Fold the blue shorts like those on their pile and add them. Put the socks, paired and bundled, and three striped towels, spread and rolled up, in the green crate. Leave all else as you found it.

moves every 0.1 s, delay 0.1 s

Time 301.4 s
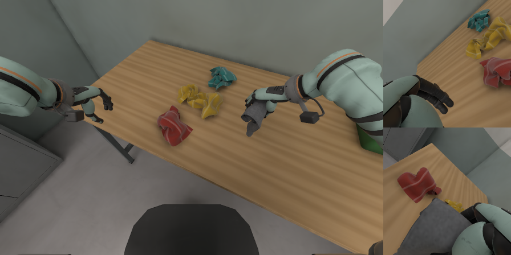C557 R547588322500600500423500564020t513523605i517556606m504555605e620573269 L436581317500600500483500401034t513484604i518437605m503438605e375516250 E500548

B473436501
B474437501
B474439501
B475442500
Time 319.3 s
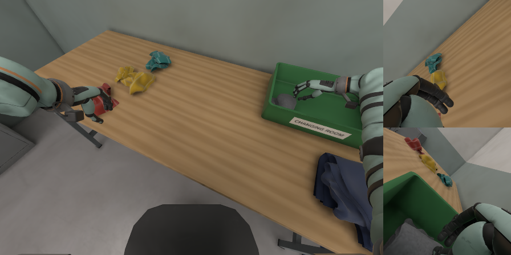C557 R613612364474595518422469555009t513530603i518550604m504552604e608575282 L436581317500600500483500401034t513484604i518437605m503438605e375516250 E500548

R501510500
R501508500t500499500
R500505499
R499503499
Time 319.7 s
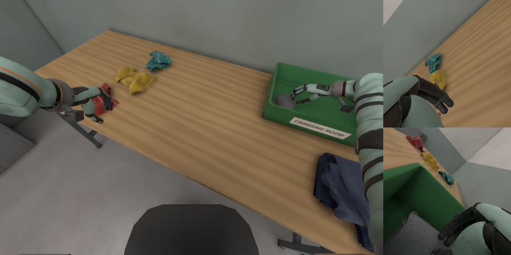C557 R613618364474595518423469555014t513526604i518552605m504553605e606573286 L436581317500600500483500401034t513484604i518437605m503438605e375516250 E500548

R499502499
R499504498
R499506498
R498506499
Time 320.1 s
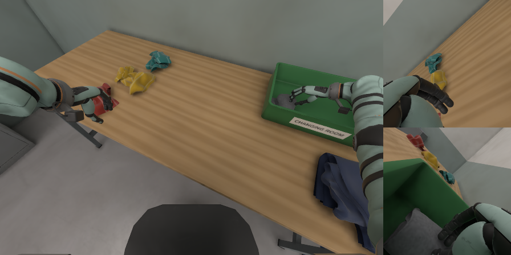C557 R613620365474595518422469555014t513526604i518552605m504553605e605572287 L436581317500600500483500401034t513484604i518437605m503438605e375516250 E500548

R496506499
R494503500
R493502501
R492500501
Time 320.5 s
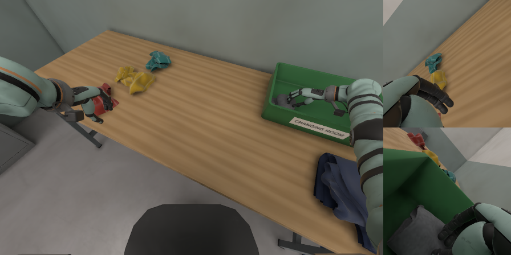C557 R612623365474595518423469555014t513526604i518552605m504553605e603570290 L436581317500600500483500401034t513484604i518437605m503438605e375516250 E500548

R491499502
R491499502
R491499501
R491498501
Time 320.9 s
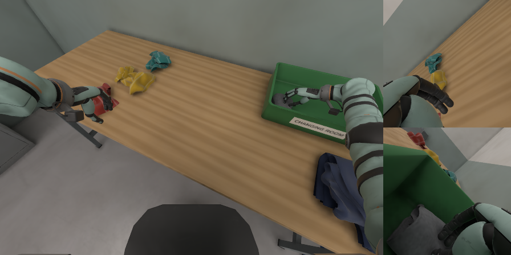C557 R609624367475595518422469555014t513526604i518552605m504553605e602573289 L436581317500600500483500401034t513484604i518437605m503438605e375516250 E500548

R491498502i500501501
R491498502
R491498502
R492498502
